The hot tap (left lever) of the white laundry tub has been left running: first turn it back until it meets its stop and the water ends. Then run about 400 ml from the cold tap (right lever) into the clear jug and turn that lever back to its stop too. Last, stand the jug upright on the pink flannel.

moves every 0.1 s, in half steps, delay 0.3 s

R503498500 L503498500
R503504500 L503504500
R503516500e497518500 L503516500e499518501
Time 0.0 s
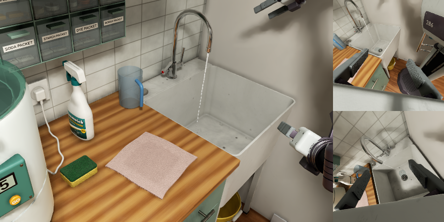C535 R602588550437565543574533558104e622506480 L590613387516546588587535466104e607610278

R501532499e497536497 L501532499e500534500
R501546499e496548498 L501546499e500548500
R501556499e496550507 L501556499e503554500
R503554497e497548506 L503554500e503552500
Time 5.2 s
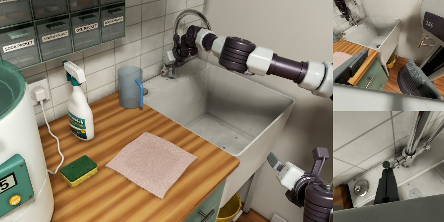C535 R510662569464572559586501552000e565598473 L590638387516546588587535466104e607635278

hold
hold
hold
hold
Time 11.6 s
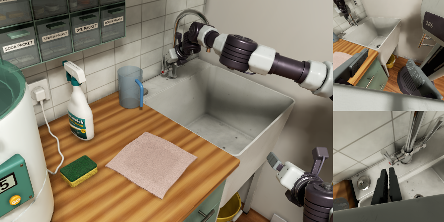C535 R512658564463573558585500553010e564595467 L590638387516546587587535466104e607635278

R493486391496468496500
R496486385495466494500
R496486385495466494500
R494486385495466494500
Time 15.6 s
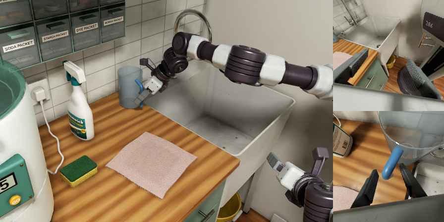C535 R483664495444582512522501598055e564593443 L590638387516546588587535466104e606635278

hold
hold
R501498501
hold
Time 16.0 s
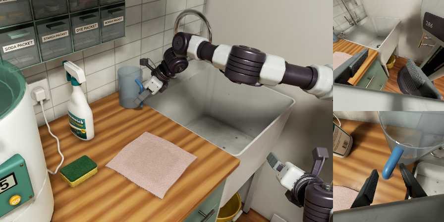C535 R483664495444582512522501598055e564593442 L590638387516546588587535466104e606635278

R501498501500500500460
R503498500500500500460
R503498500500500500460
R503498500500500500460
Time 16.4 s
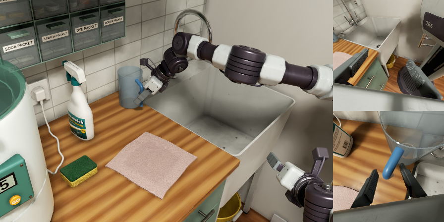C535 R483663495444582512522501598055e564593442 L590638387516546588587535466104e606635278

R503498500500500500461
hold
hold
hold
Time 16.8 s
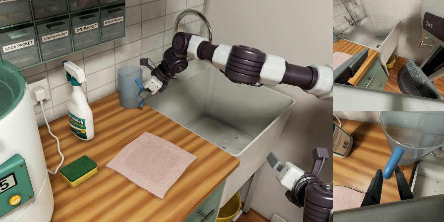C535 R483663495444582512522501598025e564593442 L590638387516546588587535466104e606635278

hold
hold
hold
hold
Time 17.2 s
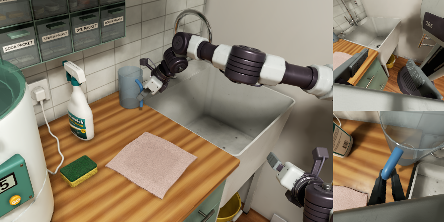C535 R483663495444582512522501598013e564593442 L590638387516546588587535466104e606635278

R504490502
R507482502
R517470509499506501500
R532462517500512500500
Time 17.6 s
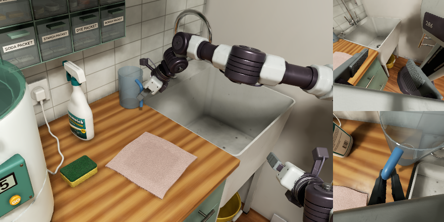C535 R483663495444582512522501598013e564593442 L590638387516546588587535466104e606635278

R553460527500518500500
R570468536500524500500
R586486545500532500500
R597508551500536500500
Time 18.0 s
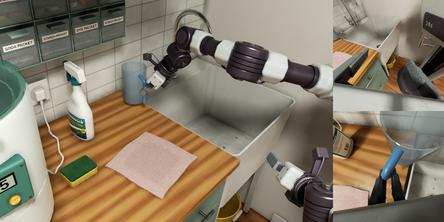C535 R487658497445582515527501596013e565589441 L590638387516546588587535466104e606635278

R603530554501538499500
R599546553501538499500e499522476
R592564551501538499500
R583576548500534500500
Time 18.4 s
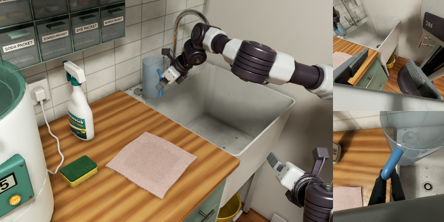C535 R506657507449582527550502587013e567587433 L590638387516546588587535466104e606635278

R574586543501530499500
R568592540501528499500
R563598537501526501500
R556600536501524501500
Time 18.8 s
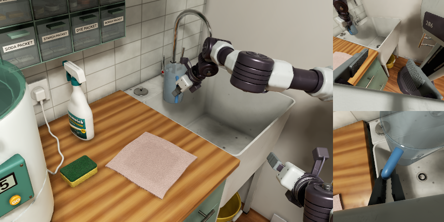C535 R521669515456582537567502574013e566592431 L590638387516546588587535466104e606635278

R548604534500522500500
R544604532501520499500
R540606534500518500500e501582521
R537606534501516501500e505582526
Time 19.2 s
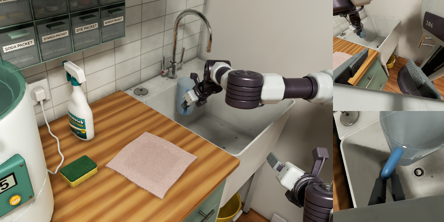C535 R533689522464582544579502562013e564607432 L590638387516546588587535466104e606635278

R533606535501514501500e508580529
R533606535501514499500
R530600535500512500500
R526592533501510501500
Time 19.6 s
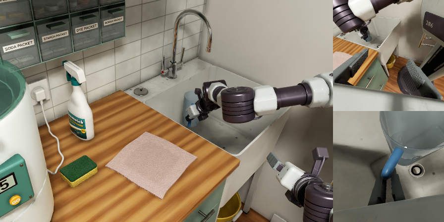C535 R540711528469582548586502552013e564623436 L590638387516546588587535466104e606635278

R519584526501508501500
R512572519
R508554512
R505540506
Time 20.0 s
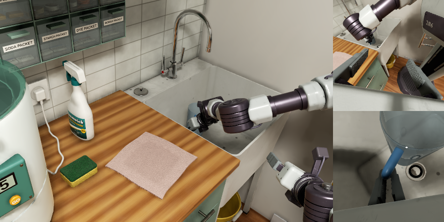C535 R546733535473582551590502544013e568641445 L590638387516546587587535466104e607635278

R504524502
R503514500
hold
hold
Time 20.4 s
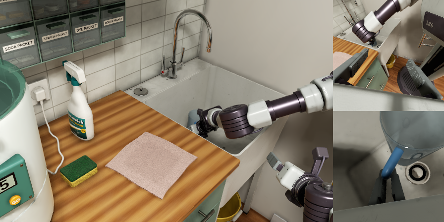C535 R547742537474582551590502543013e570647448 L590638387516546587587535466104e607635278

hold
hold
hold
R499498499
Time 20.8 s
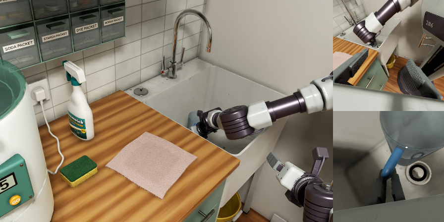C535 R547743537474582551590502544013e570648448 L590638387516546588587535466104e607635278

hold
hold
hold
hold
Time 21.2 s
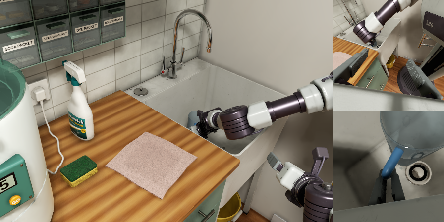C535 R546743537474582551590502544013e570648448 L590638387516546588587535466104e606635278

R501500499
R501504499
R503508500
R501508501501502499500
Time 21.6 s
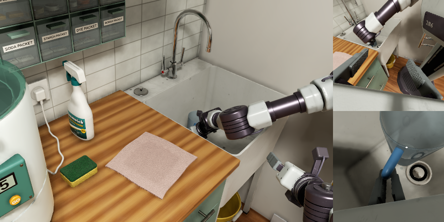C535 R546743537474582551590502544013e570648448 L590638387516546588587535466104e606635278

R501508501
R501508501
R503508500
R503508500
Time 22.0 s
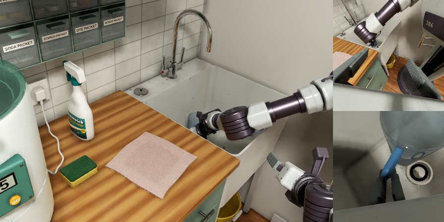C535 R546745537475582551590501543013e571649448 L590638387516546588587535466104e607635278

R501510499
R501498499
hold
hold
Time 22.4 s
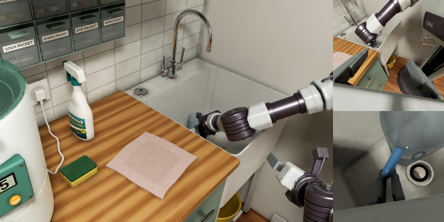C535 R546746537475581552590500543012e571650449 L590638387516546588587535466104e607635278

hold
hold
hold
R503498500499500501532
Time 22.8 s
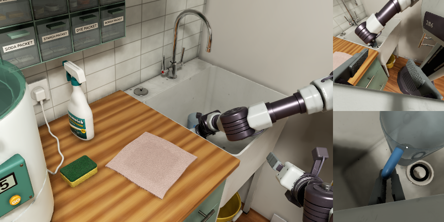C535 R546746537475582552590501543012e571650449 L590638387516546587587535466104e606635278

hold
hold
hold
R500498500
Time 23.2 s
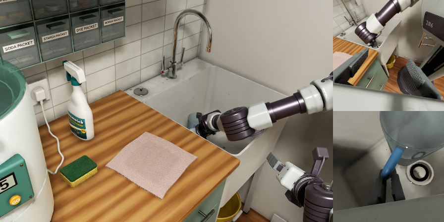C535 R546746537475582552590501543015e571650449 L590638387516546588587535466104e606635278

hold
hold
hold
hold
